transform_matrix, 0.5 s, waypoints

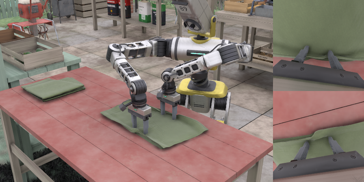R 503 -190 817, -1 0 -100, -49 -87 0, 65. L 337 -97 819, 1 0 -100, -48 -88 -1, 65. Base. Camera 1794 268 1609, -86 -31 -40, -33 94 -3
right matrix: 0.873 -0.488 -0.006 0.503 -0.487 -0.873 0.005 -0.190 -0.007 -0.002 -1.000 0.817; gripper: 0.065
left matrix: 0.875 -0.484 0.009 0.337 -0.484 -0.875 0.001 -0.097 0.007 -0.006 -1.000 0.819; gripper: 0.065
base: 0.000 0.000 0.000

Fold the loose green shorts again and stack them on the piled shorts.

right matrix: 0.874 -0.487 0.000 0.504 -0.487 -0.874 0.007 -0.190 -0.004 -0.006 -1.000 0.813; gripper: 0.056
left matrix: 0.875 -0.485 0.005 0.338 -0.485 -0.875 0.011 -0.097 -0.001 -0.012 -1.000 0.815; gripper: 0.056
base: 0.000 0.000 -0.001
